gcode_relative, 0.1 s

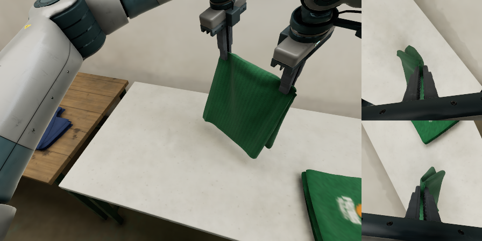R 523 -287 441, 21 -26 -94, -58 74 -34, 8. L 696 -152 443, 20 -26 -94, 58 -75 33, 8. Base. Head 0 48. Camera 136 -3 738, 67 0 -75, 0 -100 0

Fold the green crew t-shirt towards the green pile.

T1 G91 G1 X-1.9 Y1.1 Z0.1 A-0.6 B-0.5 C-2.2 S7.1
T2 G91 G1 X2.7 Y-5.5 Z0.0 A-0.6 B-0.4 C-2.3 S6.7
